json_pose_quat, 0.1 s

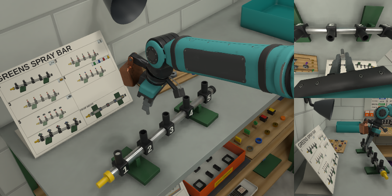R 579 121 151, 30 18 -94, -52 85 -1, 15. Base. Camera -133 446 782, 72 -33 -61, -49 -87 -10
{"arm": {"position": [0.579, 0.121, 0.151], "rotation": [0.173, -0.266, 0.947, 0.044], "gripper": 0.015}, "base": [0.000, 0.000, 0.000]}

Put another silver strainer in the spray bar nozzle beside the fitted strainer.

{"arm": {"position": [0.529, 0.164, 0.160], "rotation": [0.173, -0.267, 0.947, 0.048], "gripper": 0.013}}
